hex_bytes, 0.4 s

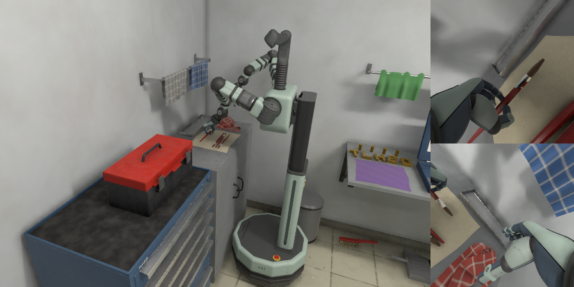R 98 644 1948, 0 100 0, -94 0 35, 81, tips 13 -10 103, 18 89 104, 3 90 105, -11 90 102. L -33 786 1746, -1 100 0, 94 1 -35, 4, tips 15 -26 90, 16 -48 92, 6 -37 54, -8 -35 48. Base. Camera 1734, 1 44 90, 100 -2 0

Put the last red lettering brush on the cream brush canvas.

7FC7FE8008008008000008008008008008008008008008008008008009C2AF483E7E8800802FFF800800800800800800800800800800800800800800800
